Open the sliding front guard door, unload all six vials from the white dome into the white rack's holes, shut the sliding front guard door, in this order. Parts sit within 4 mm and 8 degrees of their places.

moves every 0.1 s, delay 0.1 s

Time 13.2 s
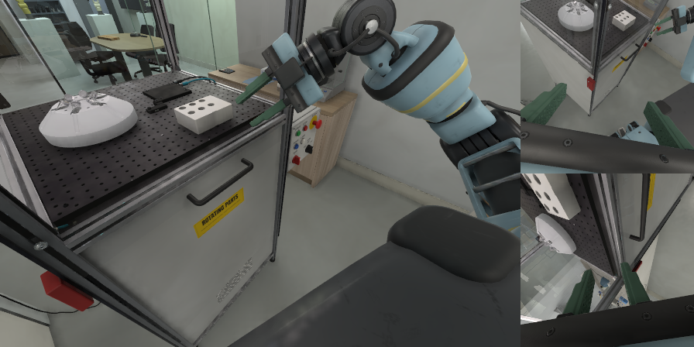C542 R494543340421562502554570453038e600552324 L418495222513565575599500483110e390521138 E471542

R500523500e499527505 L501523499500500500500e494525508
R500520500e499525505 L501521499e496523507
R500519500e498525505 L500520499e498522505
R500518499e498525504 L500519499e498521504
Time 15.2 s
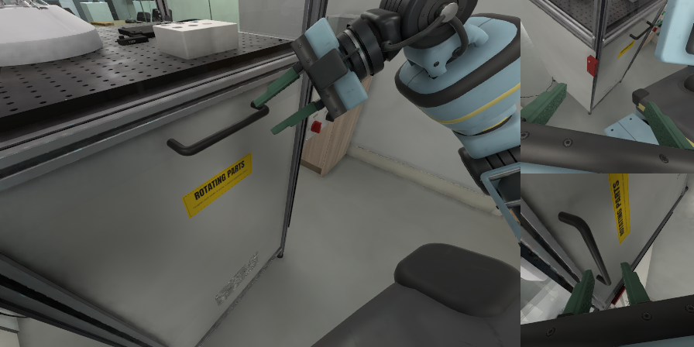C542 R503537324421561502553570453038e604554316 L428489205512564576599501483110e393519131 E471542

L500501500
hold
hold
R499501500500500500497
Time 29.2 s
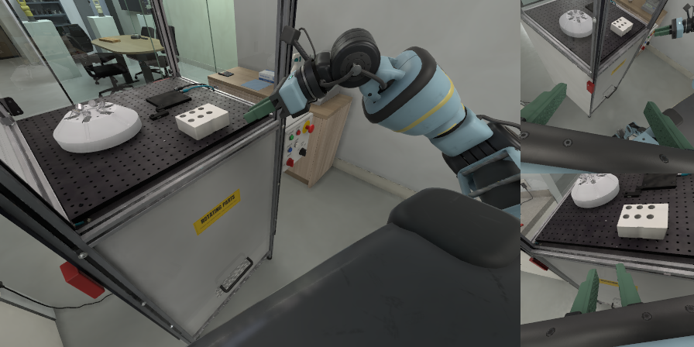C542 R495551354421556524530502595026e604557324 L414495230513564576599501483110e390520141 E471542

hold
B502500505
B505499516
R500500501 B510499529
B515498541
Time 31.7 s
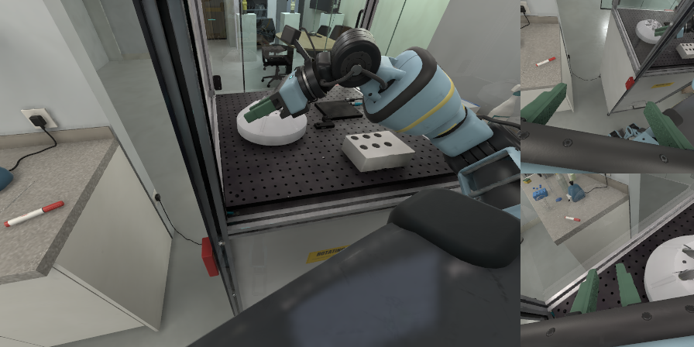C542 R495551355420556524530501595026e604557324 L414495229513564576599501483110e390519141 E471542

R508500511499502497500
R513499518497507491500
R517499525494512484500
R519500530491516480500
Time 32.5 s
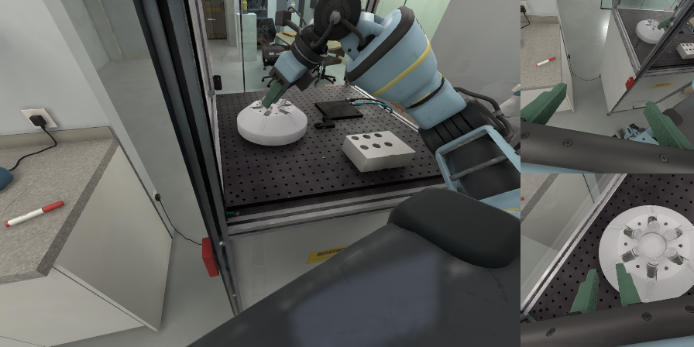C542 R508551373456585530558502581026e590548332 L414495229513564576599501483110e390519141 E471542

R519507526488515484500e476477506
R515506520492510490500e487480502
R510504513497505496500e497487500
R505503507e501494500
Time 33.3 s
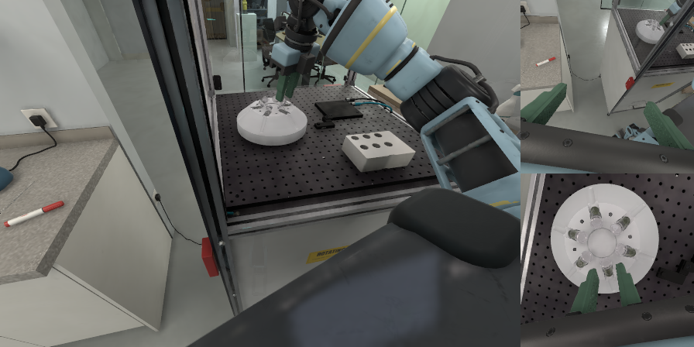C542 R517554386484597519575500566026e580538335 L414495229513564576599501483110e390519141 E471542

R499507499500500501500
R499511500
R499512501
R498511501
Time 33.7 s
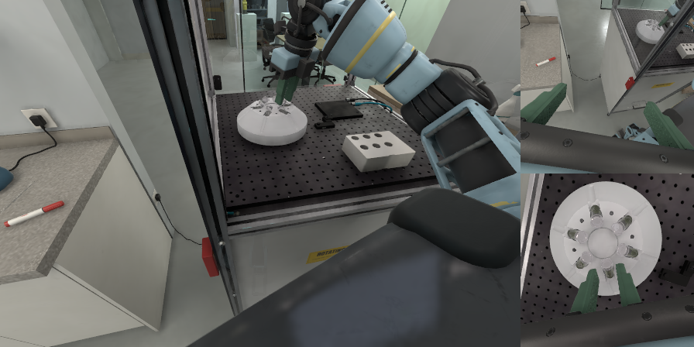C542 R516557386483597519575500566026e581539335 L414495229513564576599501483110e390520141 E471542

R498509501
R499507501
R500505501
hold
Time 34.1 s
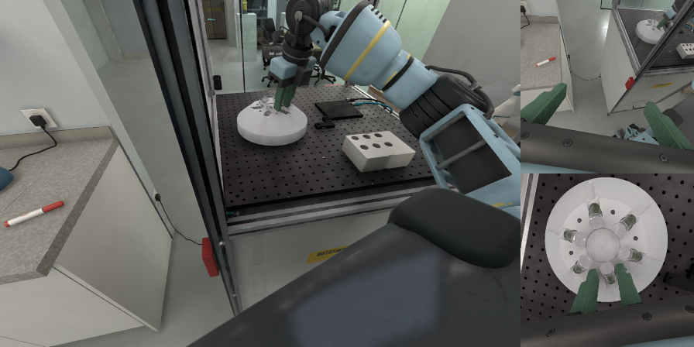C542 R516561386483597519575500566026e581541335 L414495229513564576599501483110e390519141 E471542

hold
R499500500499500500488
hold
R500500500
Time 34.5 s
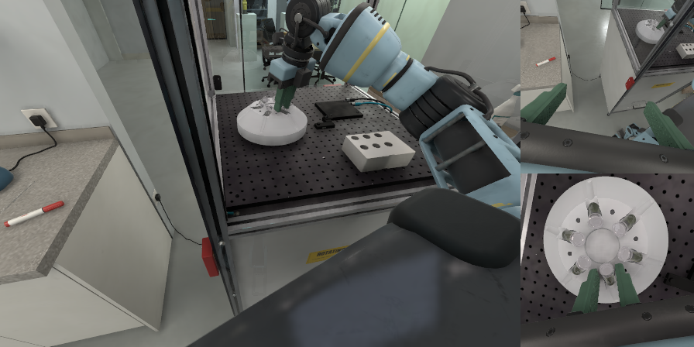C542 R516562386483597518575501566019e581541335 L414495229513564576599501483110e390520141 E471542

hold
R500500500500500500494
hold
hold
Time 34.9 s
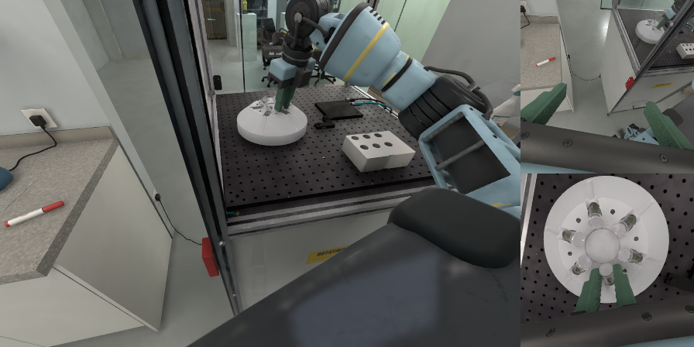C542 R516562386483597518575501566018e581541335 L414495229513564576599501483110e390519141 E471542

R498497502
R495493505
R492488509
R490484512501500500500
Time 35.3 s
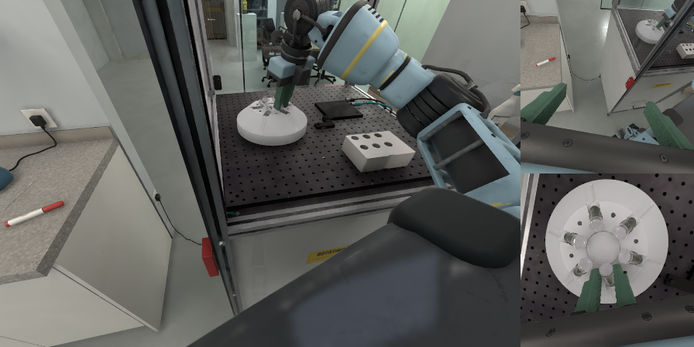C542 R515561387483597518575501566018e579540335 L414495229513564576599501483110e390519141 E471542

R486479516
R484475518
R490473513501500501500
R499473505502501501500
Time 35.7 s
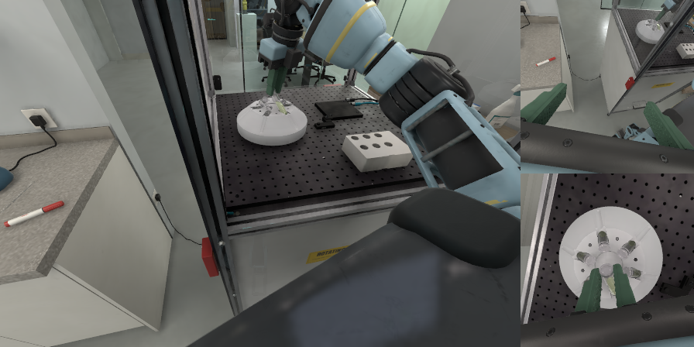C542 R509552394483597518575501566018e568534337 L414495229513564576599501483110e390519141 E471542

R512474495505501504500
R522477487509500507500
R531487481511500510500
R536496478512500512500
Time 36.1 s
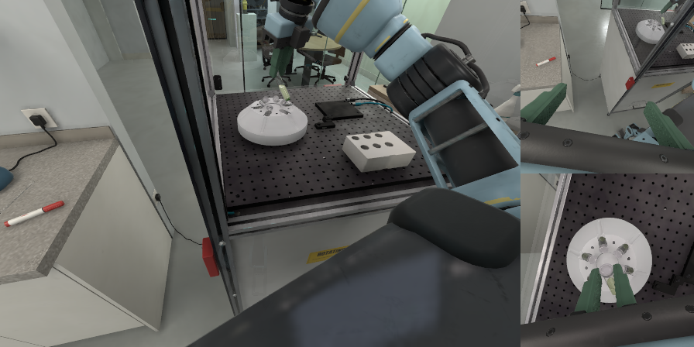C542 R513541393478594526576500565018e574531335 L414495230513564576599501483110e390519141 E471542

R541499475513500513500
R546500471515499514500
R548501469515499514500
R545502470514500514500
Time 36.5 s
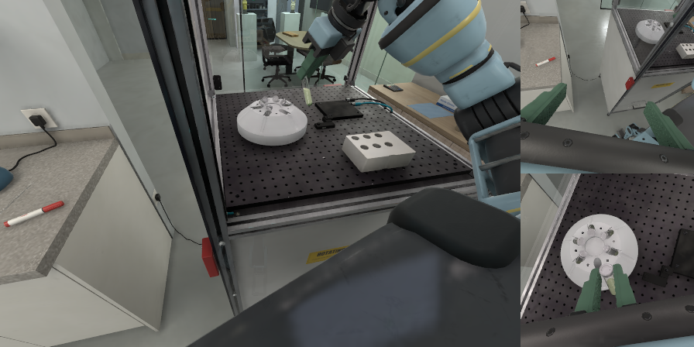C542 R531539382461580545576500565018e605541324 L414495229513564576599501483110e390520141 E471542

R542503472514500513500
R541504473514500512500
R541504473513500512500
R535509477509499509500
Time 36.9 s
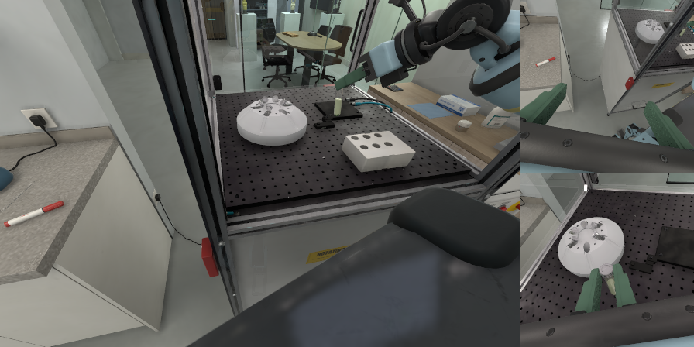C542 R549541369448560561576500565018e632543294 L414495229513564576599501483110e390520141 E471542

R528516483505499505500
R516519492502500502500
R507518498
R501513500500500500500
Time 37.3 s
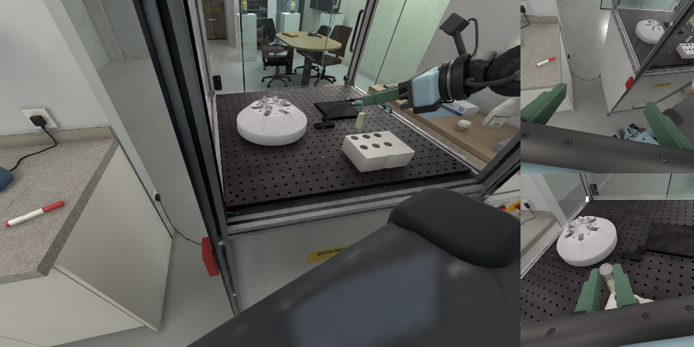C542 R561546362443549566576500565018e640541269 L414495229513564576599501483110e389520141 E471542

hold
hold
hold
R500500500
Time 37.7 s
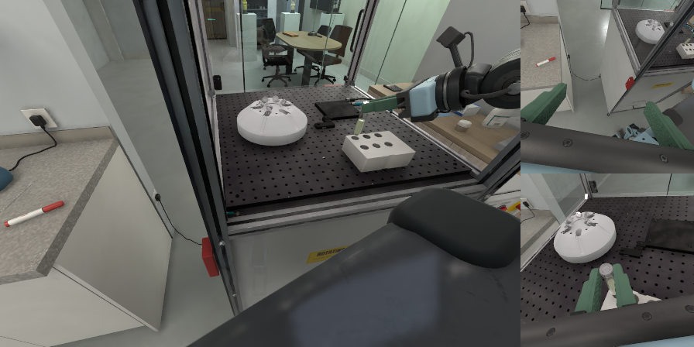C542 R562550362443549566576500565018e640541268 L414495229513564576599501483110e390519141 E471542

R500501500
R501504501
R502508501
R501510501
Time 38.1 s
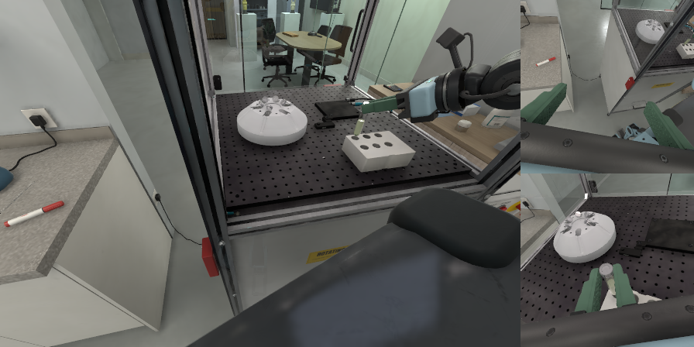C542 R562550362443549566576500565018e640541267 L414495229513564576599501483110e390519141 E471542

R500512500
R500517500
R500519499
R500516499
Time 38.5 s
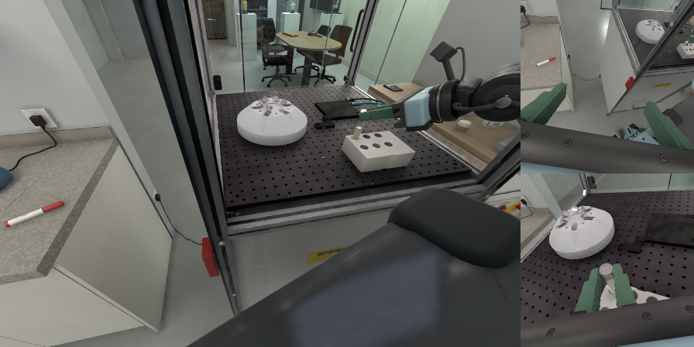C542 R562556362443549566576500565018e641540266 L414495229513564576599501483110e390519141 E471542

R500512500e500503500
R500508500
R500504500
hold
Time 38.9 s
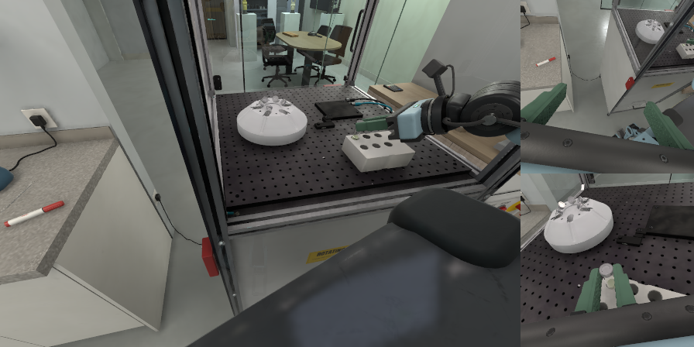C542 R562562362443549566576500565018e641541266 L414495230513564576599501483110e390520141 E471542

hold
R500500500500500500510
R500500500500500500507
hold
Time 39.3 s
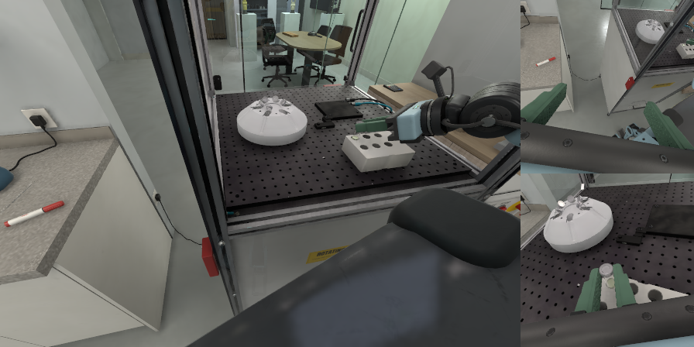C542 R562562362443549566576500565018e641541265 L414496230513564576599501483110e390520141 E471542

hold
hold
hold
hold
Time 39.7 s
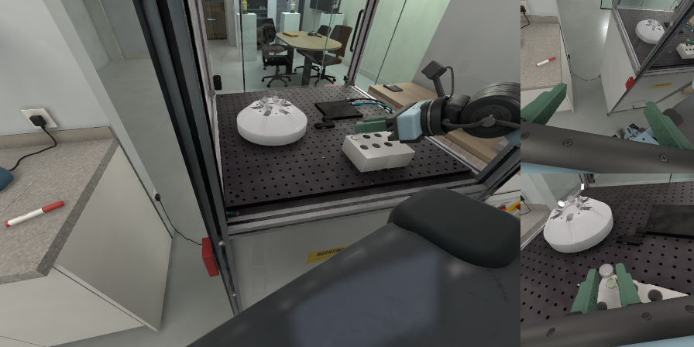C542 R562562362443549566576500565025e641541265 L414495230513564576599501483110e390520141 E471542

R501495500
R501487499
R499480499
R494479501499501499500
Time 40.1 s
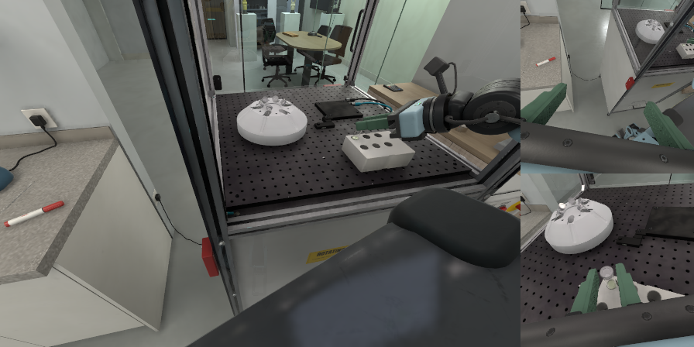C542 R562559362443549566576500565025e641541265 L414495230513564576599501483110e390520141 E471542

R483484506495506497500
R471493511490511494500
R465497514487515493500
R466498515486518494500
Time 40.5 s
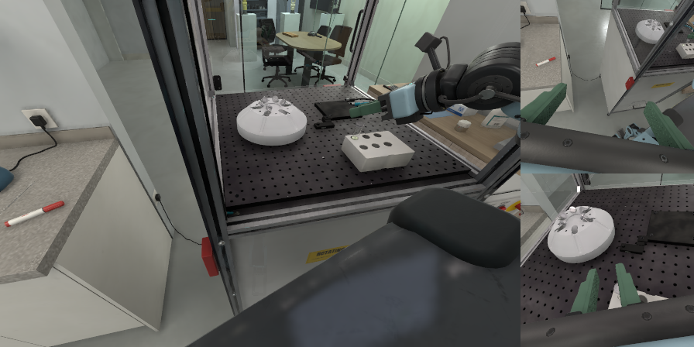C542 R555553364451556566581501559025e638540278 L414495230513564576599501483110e389520141 E471542

R468498514486518495500
R467498514485519496500e445512574
R463497515482520496500e437499567
R459497515481521496500e433484556
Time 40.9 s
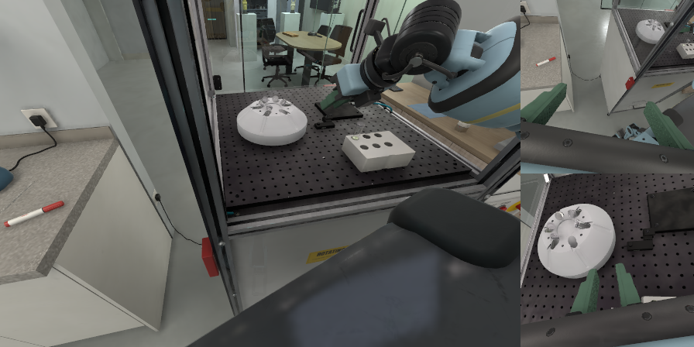C542 R541552370473574562594506534025e620546311 L414495230513564576599501483110e390519141 E471542

R456499516480523498500e431477544
R454501518478525500500e430477535
R456503517480523502500e438477523
R460508515484519503500e449480514
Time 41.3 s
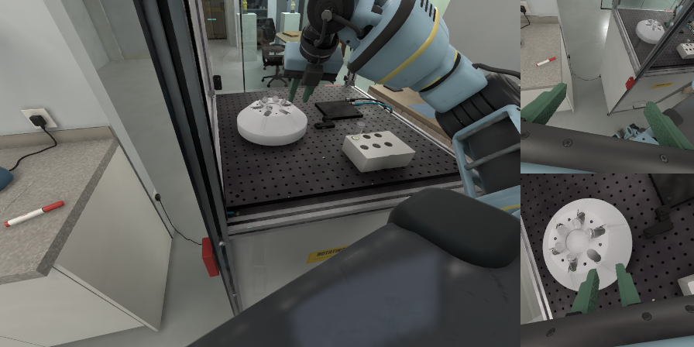C542 R522551378492591541600510498025e590537331 L414495229513564576599501483110e390519141 E471542

R470506512490512503500e465487507
R480506508496505502500
R490503504
R497501501500500500500
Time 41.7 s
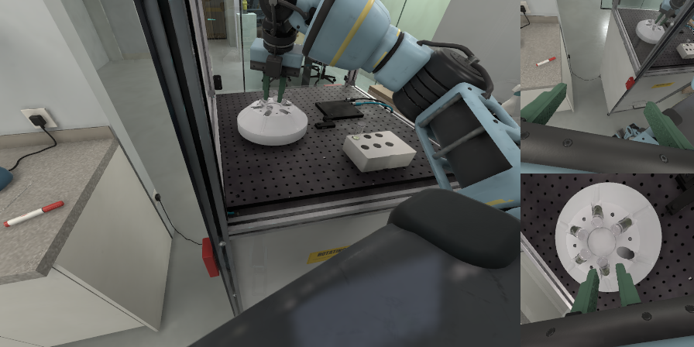C542 R508554383495597526597511477025e573532335 L415495229513564576599501483110e390519141 E471542

hold
hold
R501505502501500501500
R501511503
